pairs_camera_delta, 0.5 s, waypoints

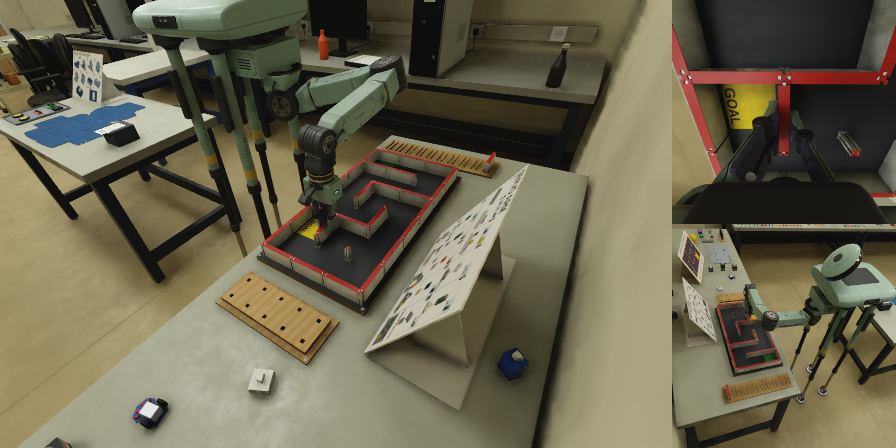R -24 0 891, 7 77 64, 82 32 -48, 11. Base. Camera 1382, -7 -77 -64

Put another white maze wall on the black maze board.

position x=+0 y=+4 z=+3 rotation rx=+0.3 ry=+0.3 rz=+0.1 grip=-11 | base forward=+0 left=+0 turn_left=+0.0
